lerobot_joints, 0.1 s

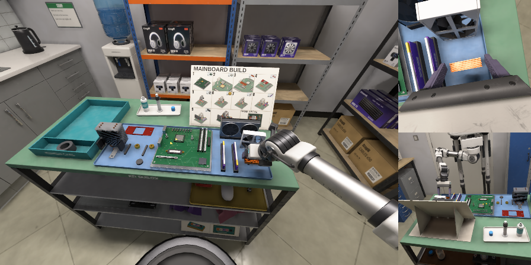R joints 114 101 -92 129 -101 56 37, 589 -317 47, 48 -14 -86, -28 -96 1, 88. Torso joints 623. Base. Head -11 43. Camera 251 -16 540, 72 -14 -68, -20 -98 0
{"j1.pos": 114.2, "j2.pos": 100.7, "j3.pos": -92.4, "j4.pos": 129.1, "j5.pos": -101.2, "j6.pos": 56.1, "j7.pos": 36.9, "grip.pos": 80, "t1.pos": 623.0, "forward.pos": 0.0, "left.pos": 0.0, "turn_left.pos": 0.0, "pan.pos": -11.3, "tilt.pos": 42.8}

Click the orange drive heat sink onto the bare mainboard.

{"j1.pos": 114.1, "j2.pos": 99.9, "j3.pos": -93.9, "j4.pos": 129.3, "j5.pos": -103.2, "j6.pos": 55.7, "j7.pos": 37.9, "grip.pos": 80, "t1.pos": 623.0, "forward.pos": -0.2, "left.pos": 0.0, "turn_left.pos": 0.0, "pan.pos": -11.2, "tilt.pos": 42.8}
